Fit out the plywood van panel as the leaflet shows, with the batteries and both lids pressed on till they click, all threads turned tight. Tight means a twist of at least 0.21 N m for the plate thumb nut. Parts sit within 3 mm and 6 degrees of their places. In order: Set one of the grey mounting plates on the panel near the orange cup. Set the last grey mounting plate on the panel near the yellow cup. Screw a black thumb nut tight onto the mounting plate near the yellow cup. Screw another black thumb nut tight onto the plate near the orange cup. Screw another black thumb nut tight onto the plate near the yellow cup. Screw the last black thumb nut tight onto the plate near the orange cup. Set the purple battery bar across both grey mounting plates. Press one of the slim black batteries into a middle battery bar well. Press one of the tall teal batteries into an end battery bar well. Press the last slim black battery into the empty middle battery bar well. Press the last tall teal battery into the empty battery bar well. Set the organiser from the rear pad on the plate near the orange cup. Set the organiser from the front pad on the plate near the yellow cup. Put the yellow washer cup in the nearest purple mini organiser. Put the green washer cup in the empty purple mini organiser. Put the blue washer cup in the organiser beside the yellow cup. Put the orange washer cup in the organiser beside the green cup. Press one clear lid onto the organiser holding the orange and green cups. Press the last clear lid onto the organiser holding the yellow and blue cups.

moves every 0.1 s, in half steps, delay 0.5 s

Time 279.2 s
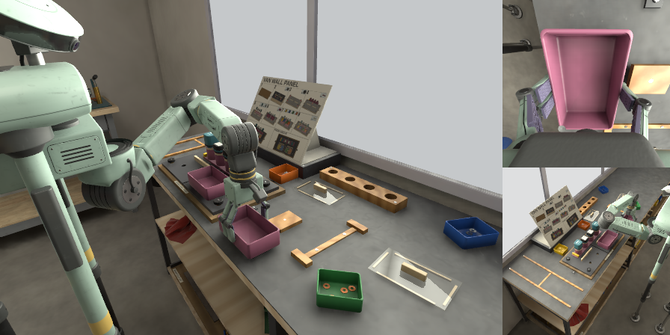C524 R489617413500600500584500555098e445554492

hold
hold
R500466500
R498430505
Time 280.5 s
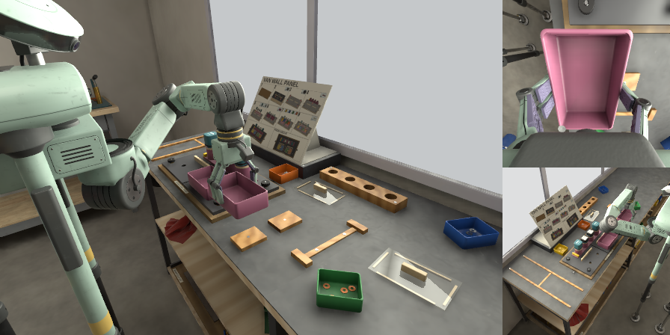C524 R480593429501600499584500555098e424551497

R436500619e361492455
R436500614e383502456
R435500617e401498451
R434500620e415494449
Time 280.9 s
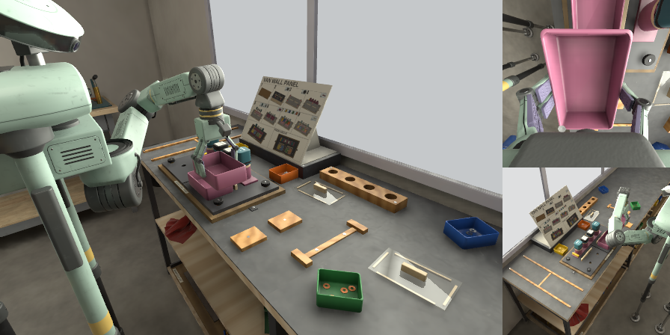C524 R466588453500600499584500555098e392553498

R435500617e432492453
R437500616e452504468
R438506615e462494468
R439526611e470502476
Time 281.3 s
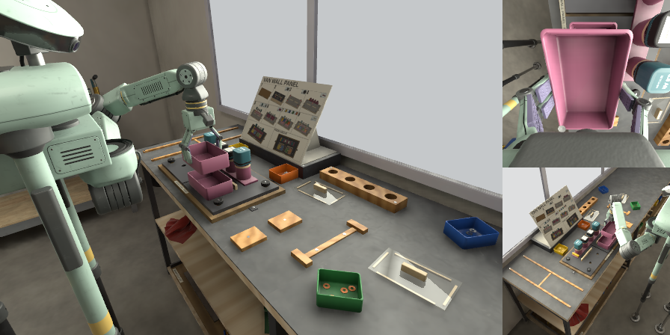C524 R452588478500600499584500555098e366553488

R444548598e477526492
R460570574e481542502
R475578548
R488570523
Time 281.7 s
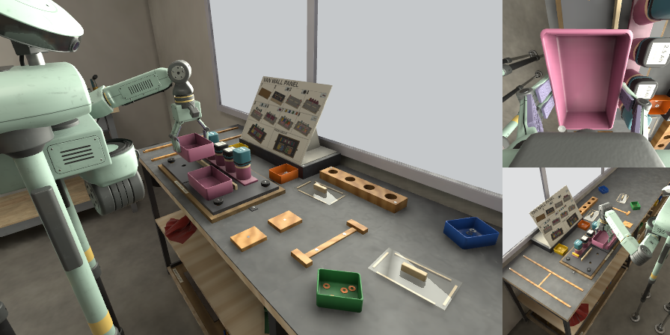C524 R438588503500600499584500555098e354552480

R497554508
R501530502
R500510500
hold
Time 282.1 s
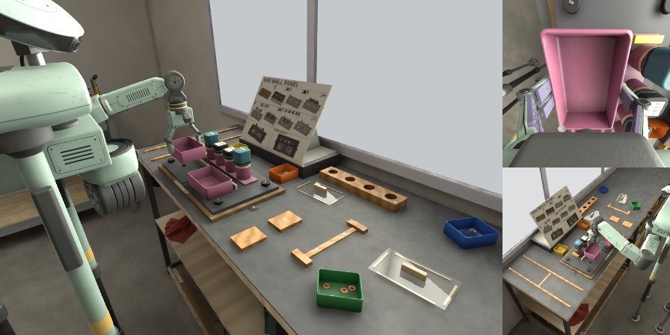C524 R429601519500600499584500555098e350560479

hold
hold
R500502500
R500508500
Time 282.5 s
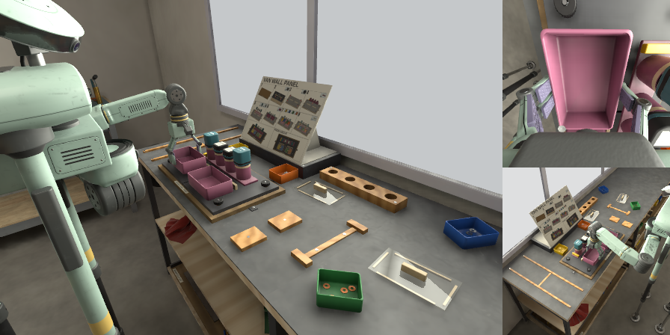C524 R428609520500600500584500555098e349564479

R500510500
R500508500
R500508500
R500510500
R500510500
R500508500
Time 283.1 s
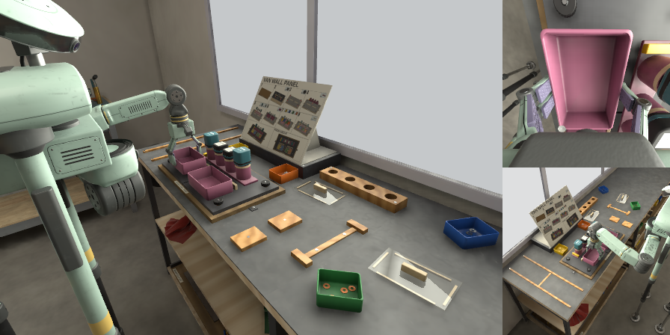C524 R428610520500600500584500555098e349564479

R500508500
R500508500
hold
hold
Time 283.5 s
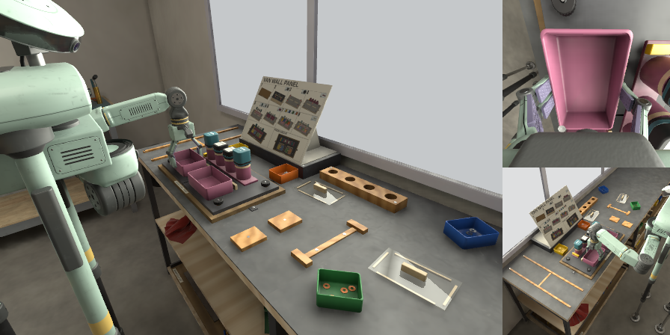C524 R428612520500600500584500555098e349565479

R500500500
hold
hold
hold
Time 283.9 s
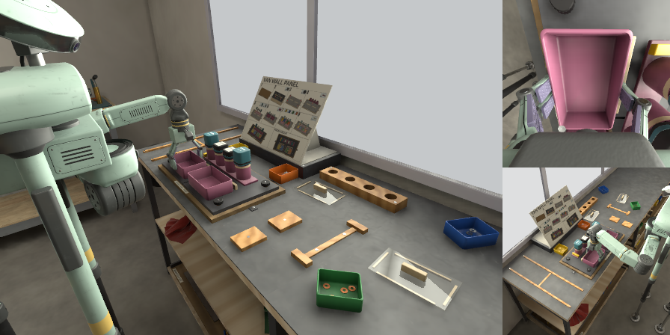C524 R428614520500600500584500555098e349566479

R500500500500500500510
hold
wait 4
R500466500
R503430501500500500460
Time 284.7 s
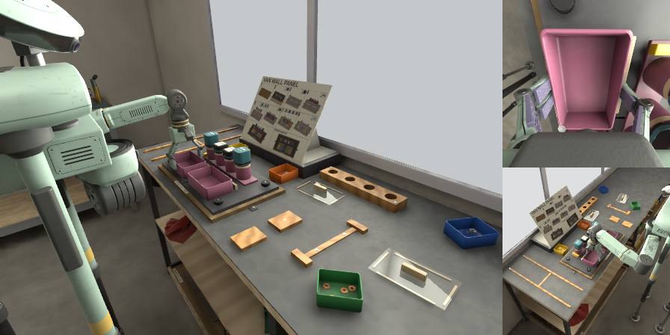C524 R428614520500600500584500555107e348566479

R508400508500500500460
R516382517500498500460
R530382530500498500460
R546394546500500500460
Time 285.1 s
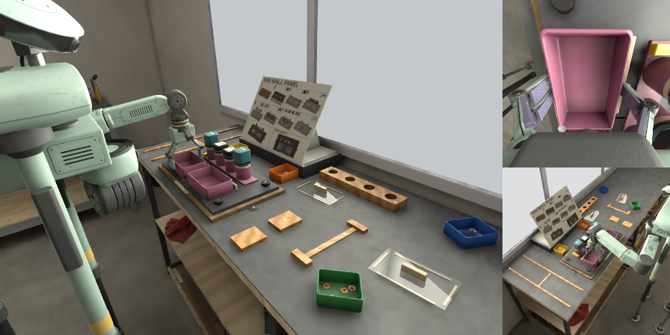C524 R428611520500600500584500555108e349565479

R566428568500500500460
R582464585500498500464
R589492592500496500500
R593508595
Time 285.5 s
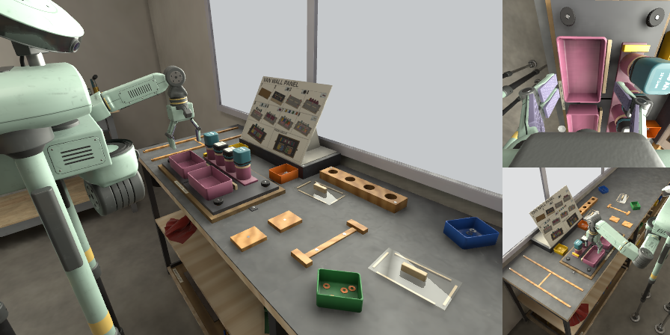C524 R431587524500600500583500556085e356553481

R591522596503498501500
R587538591503498501500
R578566580
R566590568504498500500
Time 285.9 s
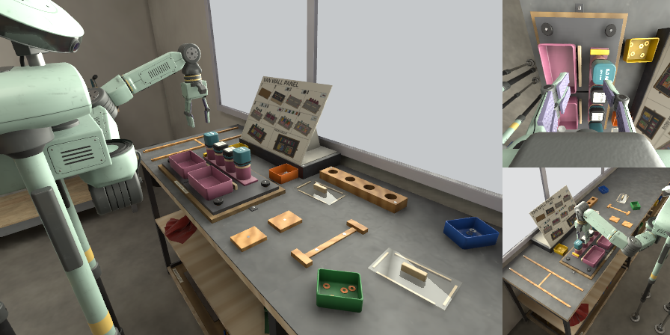C524 R450577543501600499582500557044e379547491

R548596551
R535590537
R521574524
R513556514502498499500
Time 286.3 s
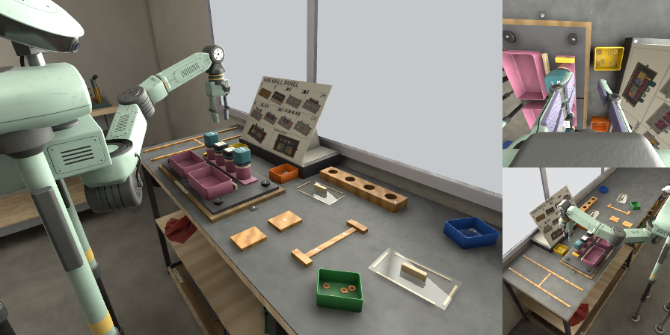C524 R466584560500600498582501558040e406552499

R503532507
R501510502
hold
hold
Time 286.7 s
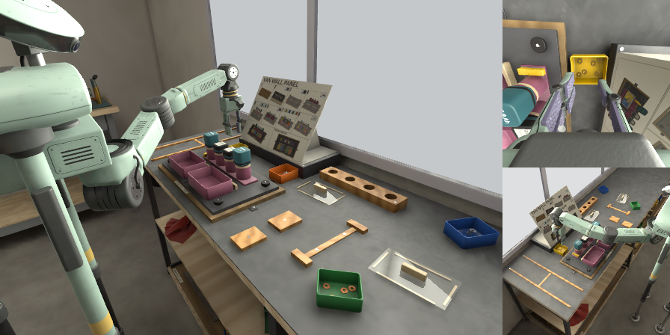C524 R474604568500600499581500558040e416561501

R500526500
R499550498
R500556500
R500544500500500500521
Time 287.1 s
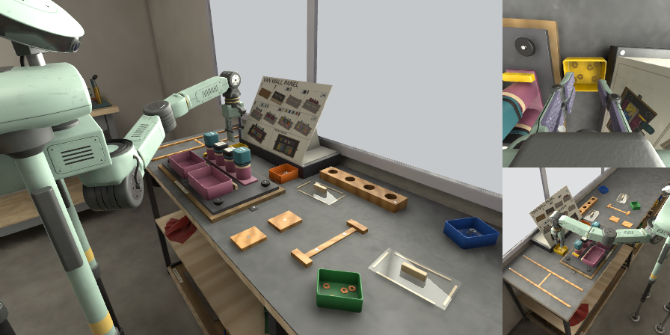C524 R474607569500600500581500559040e416563502

R500526500
hold
hold
hold
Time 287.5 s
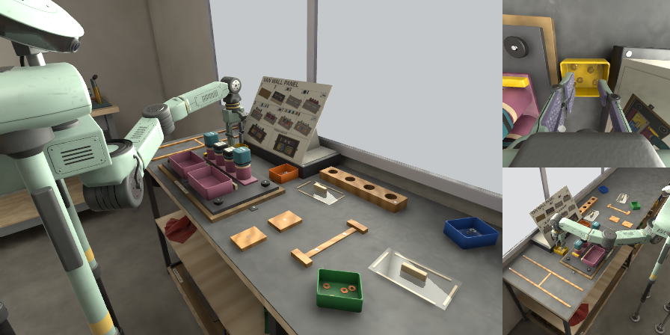C524 R474615569500600500581500559040e414567503

hold
hold
hold
R500466500
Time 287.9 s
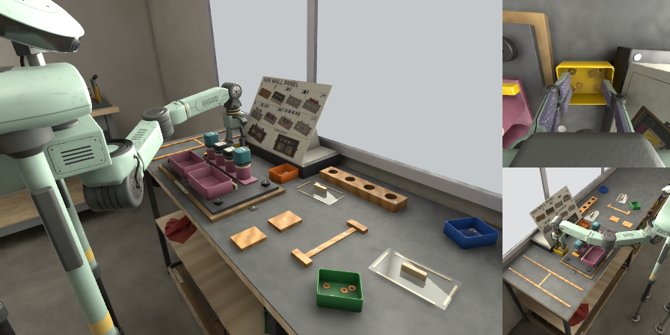C524 R474618569500600500581500559059e413568503

R496430502
R480406504
R457396512
R432402518
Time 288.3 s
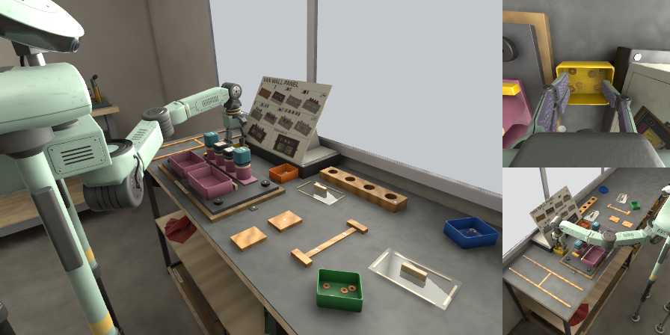C524 R474618569500600500581500559060e413568503

R412412518500502500500
R394436512
R383456502
R382482479500502500500
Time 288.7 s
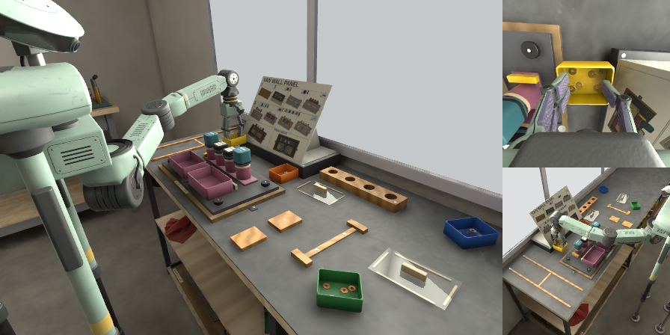C524 R470600570500600500581500559060e415559501

R384498454
R402512424498502501500
R427520401498504501500
R454526387
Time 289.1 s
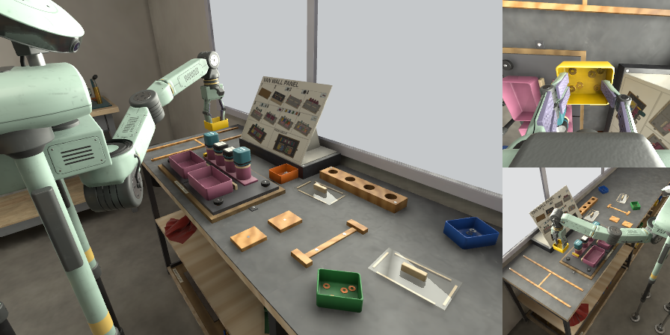C524 R448585572501600500581499558060e403552499

R475532385
R489536392
R499536407496502500500
R504532433
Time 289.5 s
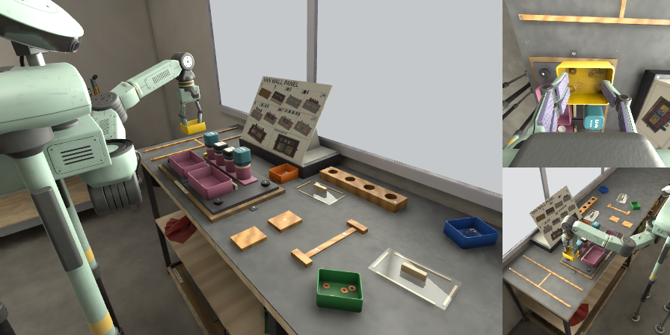C524 R425587554500600501583499556060e371552490

R505528455
R503518477e490502491
R503506492
R502500499
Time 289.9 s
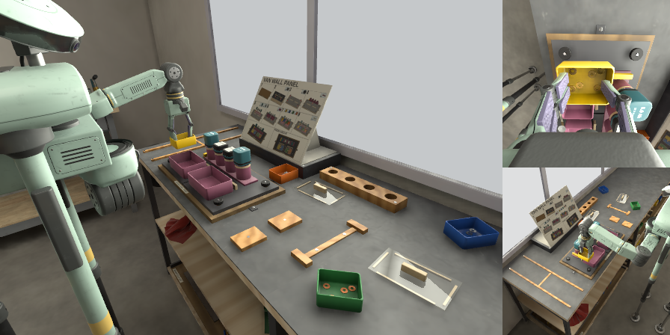C524 R423594534500600501583499556060e354555480

hold
R500502500500500500500
R500504500
R500508500
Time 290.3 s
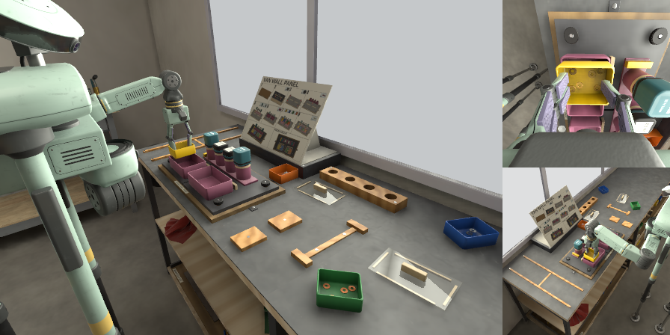C524 R423597528500600500583500555060e351556478

R500510500499500503500
R499510498
R500510500
R500510500
R500510500
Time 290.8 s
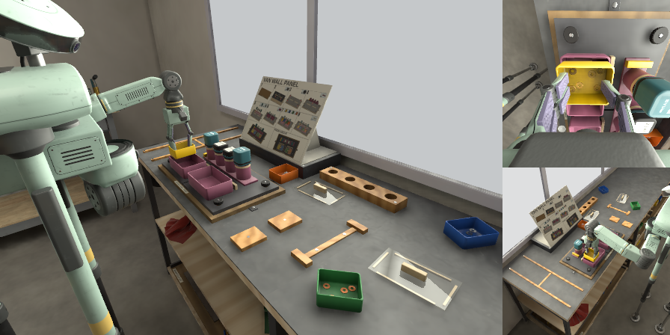C524 R424598528500600500583500555060e351556478

R500510500
R500510500
R500510500
R500510500
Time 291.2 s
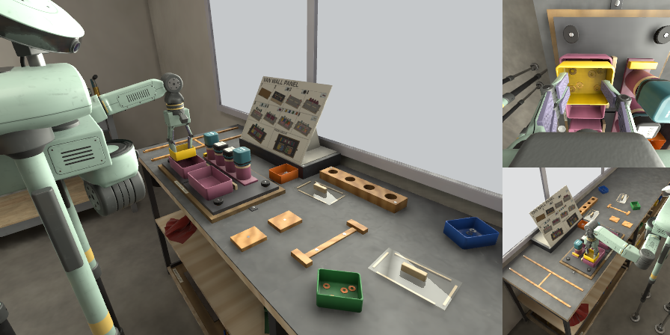C524 R424601528499600499583501555060e351557478

R500510500
R500512500
R500512500
R500510500
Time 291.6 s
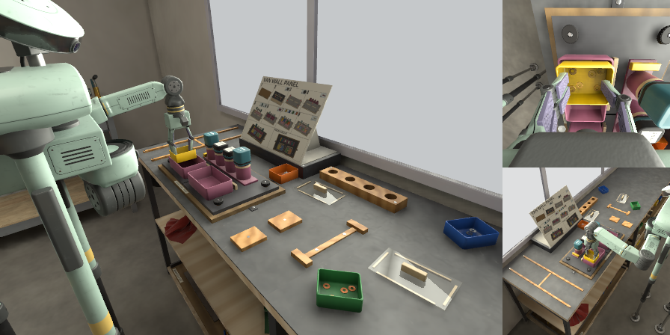C524 R424603528499600499583501555060e350558478

R499510498
R499510498
R500510500
R500510500
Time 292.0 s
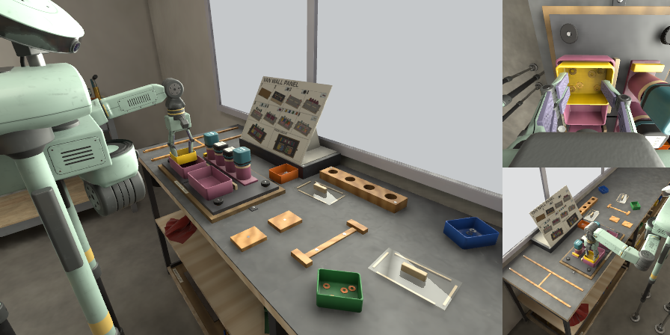C524 R424605528499600499583501555060e350559479

R500510500
R500510500
R500510500
R500508500
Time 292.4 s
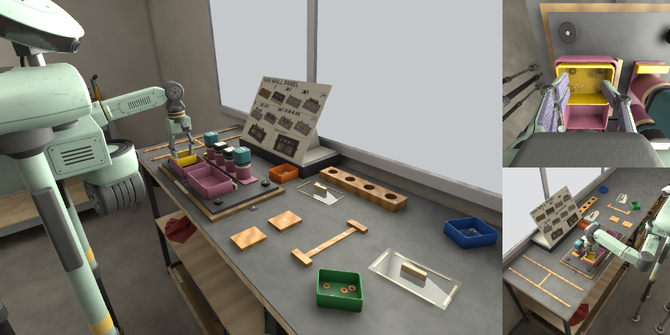C524 R423608527499600499583501555060e350561479

hold
hold
R500502500500500500490
R500502500500500500490
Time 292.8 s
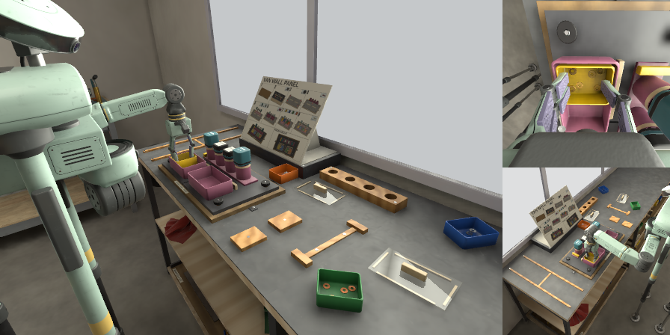C524 R424610527499600499583501555060e349562479

R500502500500500500490
R500500500500500500486
hold
hold
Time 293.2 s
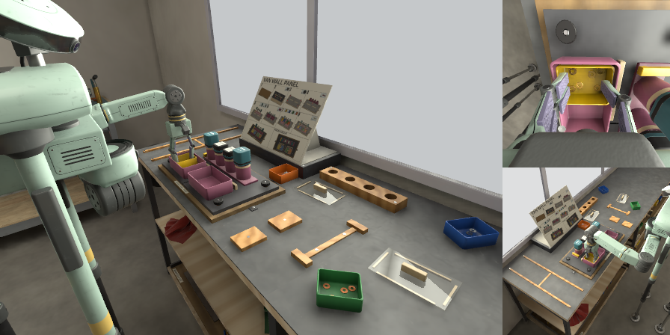C524 R424610528499600500583501555060e349562479

hold
hold
R500464500
R504430494500498500496
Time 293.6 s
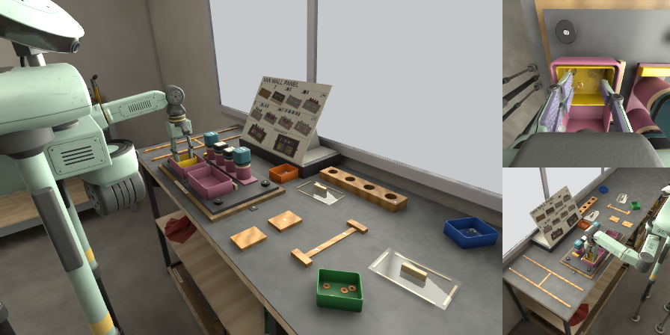C524 R423611527499600500583501555044e349562479

R526424463500484500500
R546436430500470500500
R562460406500462500500
R570484394500458500500e520468502
R575498390500456500500e528480514
